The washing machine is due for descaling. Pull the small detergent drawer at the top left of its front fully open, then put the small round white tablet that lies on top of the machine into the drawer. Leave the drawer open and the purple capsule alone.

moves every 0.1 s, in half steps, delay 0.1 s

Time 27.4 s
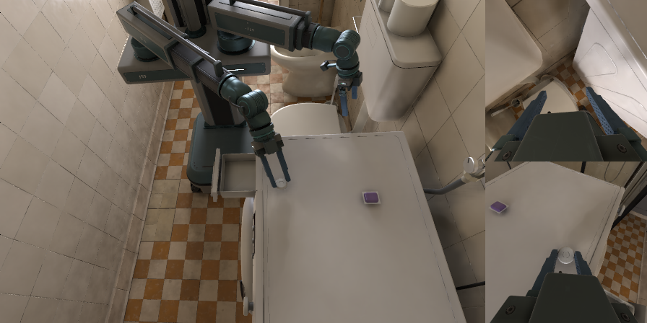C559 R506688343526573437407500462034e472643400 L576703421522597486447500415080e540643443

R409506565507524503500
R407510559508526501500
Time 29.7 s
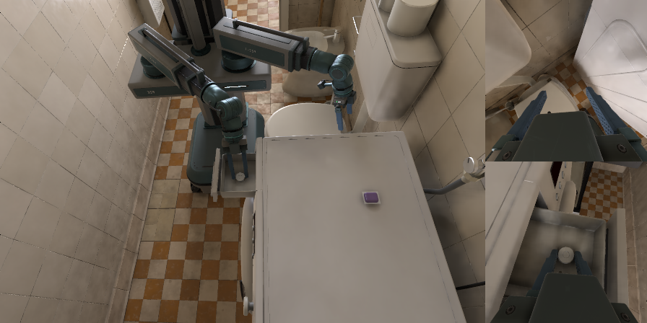C559 R473716362504583444400500493034e454664414 L576725421522597486447500415080e541664443

hold
hold
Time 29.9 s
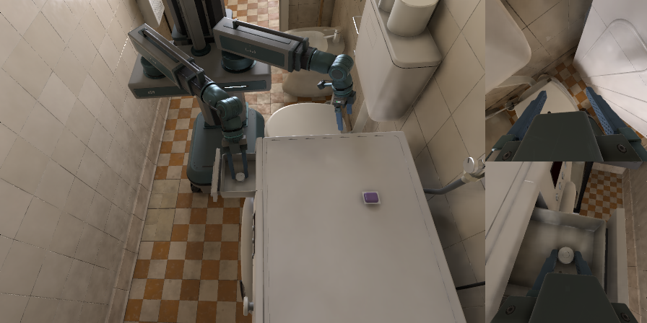C559 R473716362504583444400500493034e453664415 L576725421522597486447500415080e540664443

R498498501500500500500
hold
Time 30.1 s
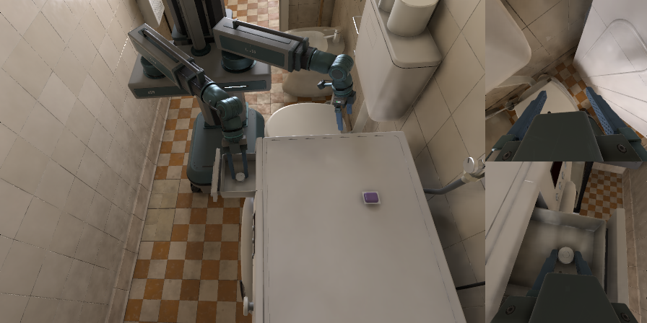C559 R473716362504583444400500493034e454664415 L576725421522597486447500415080e540664443

hold
hold
hold
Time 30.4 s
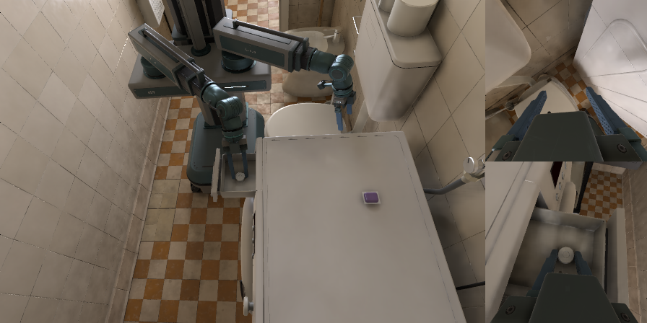C559 R473716362504583444400500493034e454664415 L576725421522597486447500415080e540664443

R498498501500500500500
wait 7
R498498501500500500516
hold
hold
hold
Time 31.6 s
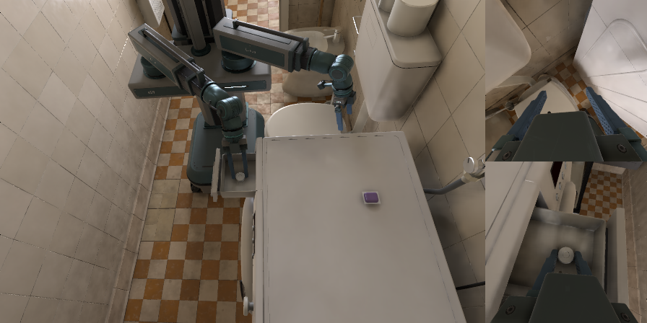C559 R473716362504583444400500493034e454664415 L576725421522597486447500415080e540664443

hold
hold
